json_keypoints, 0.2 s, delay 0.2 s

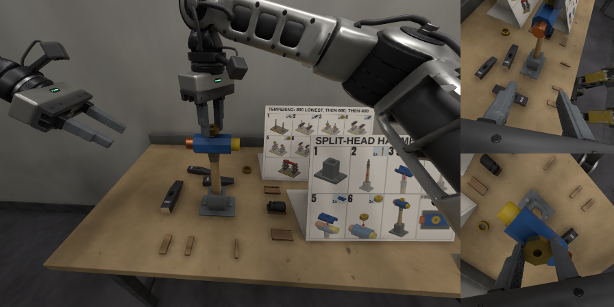R 461 -46 300, 0 1 -100, -65 76 1, 35. L 473 171 302, -5 -71 -70, -100 6 0, 55. Base. Head -12 35. Camera 126 -18 460, 80 -17 -58, -21 -98 0
{"right": {"points": [461.5, -46.4, 419.7, 479.0, -66.7, 299.6, 443.5, -24.9, 299.9]}, "left": {"points": [478.7, 256.2, 386.8, 436.0, 173.5, 302.4, 510.4, 168.8, 302.2]}, "base": [0.0, 0.0, 0.000], "head": [-0.210, 0.612]}

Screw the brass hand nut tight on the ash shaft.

{"right": {"points": [459.5, -46.0, 421.7, 464.7, -54.4, 301.7, 455.6, -36.6, 301.8]}, "left": {"points": [478.3, 256.2, 387.0, 435.7, 173.5, 302.5, 510.1, 168.9, 302.4]}, "head": [-0.207, 0.612]}
